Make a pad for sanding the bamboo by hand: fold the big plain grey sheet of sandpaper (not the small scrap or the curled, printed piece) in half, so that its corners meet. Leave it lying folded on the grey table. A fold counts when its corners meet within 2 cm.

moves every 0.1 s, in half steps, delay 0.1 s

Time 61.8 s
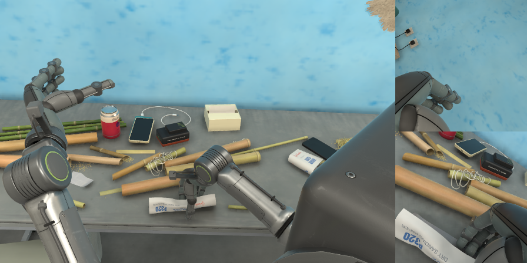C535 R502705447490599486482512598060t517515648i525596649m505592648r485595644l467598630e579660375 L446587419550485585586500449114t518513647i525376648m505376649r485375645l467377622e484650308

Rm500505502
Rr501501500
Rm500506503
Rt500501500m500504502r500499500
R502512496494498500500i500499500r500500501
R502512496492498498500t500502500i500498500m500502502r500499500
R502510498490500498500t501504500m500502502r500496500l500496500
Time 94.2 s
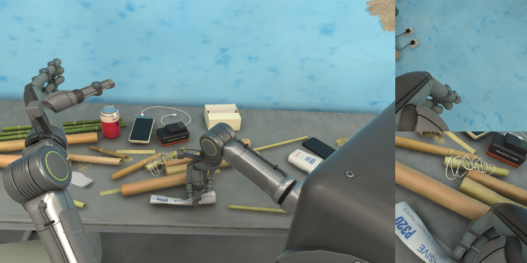C535 R508705455496594465477534591021t518536647i525575648m505575647r485575645l467577630e583655396 L446587419550485585586500449114t518513647i525376648m505376649r485375645l467377622e484650308

Rm500501501r500498500l500498500
Rt500499500i500501501
hold
Ri500502501m500503502
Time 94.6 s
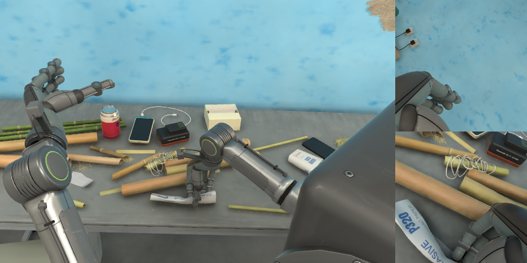C535 R508705455496593465477534591019t518536647i525574648m505574647r485573645l467575630e583655396 L446587419550485585586500449114t518513647i525376648m505376649r485375645l467377622e484650308

R502506494500500500500t500498501i500504501m500504502r500502500l500502500
R504508492502500500500t499497501i500506501m500506502r500506500l500506500
R504508490504500500500t499495501i500507501m500508502r500509500l500509500
R505508488508500502500t500498500m499506502r500507500l500506500
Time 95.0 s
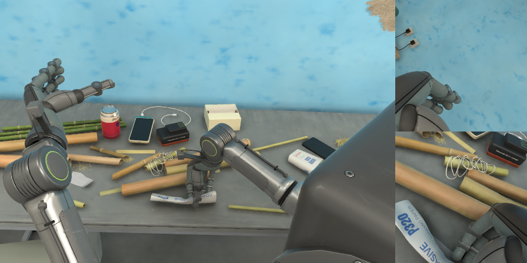C535 R508705454496594466477532592024t518533648i525575648m505575647r486576644l467581630e583655395 L446587419550485585586500449114t518513647i525376648m505376649r485375645l467377622e484650308

R505508486512500503500t500495500i500510502m499510503r500510501l500506500
R505508484514500505500t500499500i500508502m499508503r499507501l500501500
R507506484516500505500t500496500i501512501m500512503r499510501l500503500
R507502486518500505500t500499500i501510501m500510503r499507501l500500499
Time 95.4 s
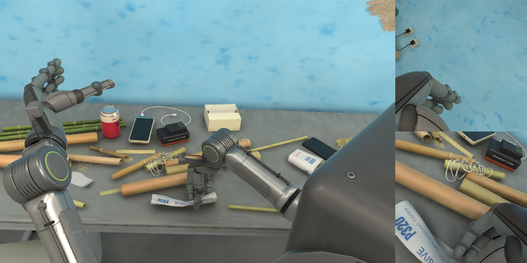C535 R508705453494596473476524594032t518530648i524579649m505579648r485582644l467585630e585658389 L446587419550485585586500449114t518513647i525376648m505376649r485375645l467377622e484650308

R507494488518500505500t500496500i501513501m500513503r500509501l500504500
R506482492518500505500t500499500i501508501m499510503r500505501l500501500
R508466496516500505500t500496500i500507500m499513502r500504500l500505500
R512450503514500505500i500498500m500508501r500498500l501502500
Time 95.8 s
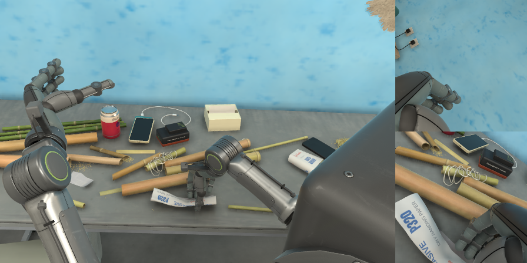C535 R509702453491598484476513596049t518526648i526592650m504593651r485591645l467589630e586660382 L446588419550485585586500449114t518513647i525376648m505376649r485375645l467377622e484650308

R522438509512500503500t500495500i499499500m500501499r500500499l501505500
R531434515i500498500m501496499l500503500
R539438520m500495499r500501500
R541448520502500500500
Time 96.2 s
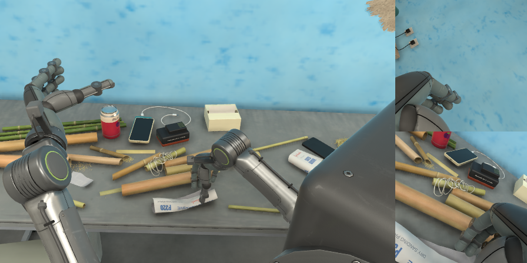C535 R514692455490599488476509597050t517522648i525590650m505591650r485591644l467592630e590660383 L446587419550485585586500449114t518513647i525376648m505376649r485375645l467377622e484650308

R537460518
R528472511
hold
R508492500
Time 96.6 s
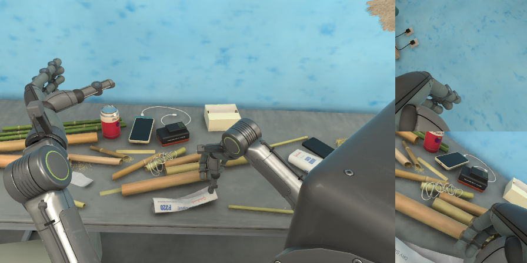C535 R518688457490599489476509597050t517522648i525590650m504590650r485591645l467593630e594660387 L446587419550485585586500449114t518513647i525376648m505376649r485375645l467377622e484650308

hold
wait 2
R494502498500498500500t500498500m500501500r500501500l500501500
R486508497500494500500i500501500
R472520495498488500500t500497500i500503500m500503500r500503500l500503500
